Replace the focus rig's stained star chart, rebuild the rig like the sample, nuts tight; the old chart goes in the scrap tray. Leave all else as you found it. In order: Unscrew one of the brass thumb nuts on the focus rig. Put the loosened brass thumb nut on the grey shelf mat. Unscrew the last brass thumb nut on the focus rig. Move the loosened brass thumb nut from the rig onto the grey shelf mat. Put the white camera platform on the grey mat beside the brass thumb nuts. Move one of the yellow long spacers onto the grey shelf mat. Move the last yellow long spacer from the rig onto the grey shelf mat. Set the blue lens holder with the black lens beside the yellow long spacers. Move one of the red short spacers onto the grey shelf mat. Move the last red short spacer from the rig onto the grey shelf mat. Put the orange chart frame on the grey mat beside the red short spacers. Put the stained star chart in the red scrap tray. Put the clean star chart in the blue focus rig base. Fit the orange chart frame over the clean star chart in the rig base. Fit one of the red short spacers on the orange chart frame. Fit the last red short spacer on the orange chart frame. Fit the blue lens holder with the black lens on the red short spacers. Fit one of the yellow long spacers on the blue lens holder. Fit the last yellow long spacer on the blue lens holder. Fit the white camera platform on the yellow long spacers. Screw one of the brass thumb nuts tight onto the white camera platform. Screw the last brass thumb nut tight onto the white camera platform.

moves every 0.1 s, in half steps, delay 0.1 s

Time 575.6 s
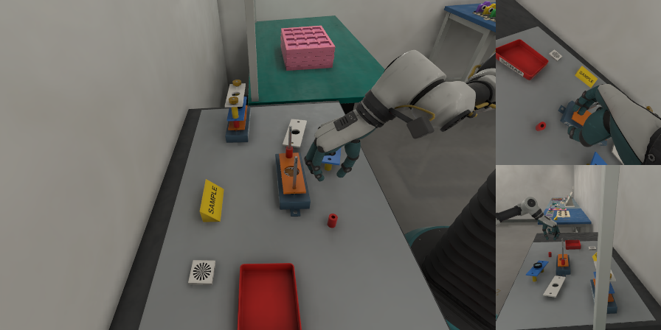C542 R538598357500600500400500503028t515525624i523568625m506569626r491540565l479539559e634568388

R465466607r500500502
R462484613
R462492613
R462496609
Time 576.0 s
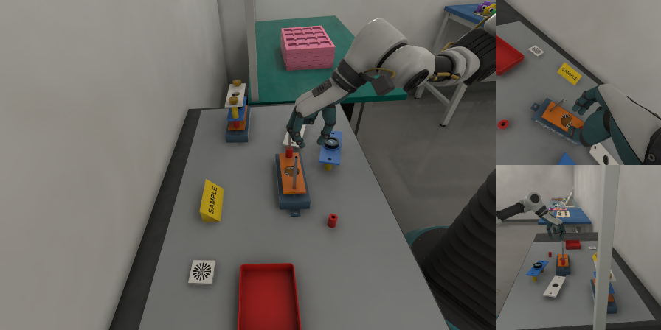C542 R530594379500600500400500503028t515525624i523568625m506569626r491540566l479539559e628564408

R467498600
R475502578
R483510553
R492532525
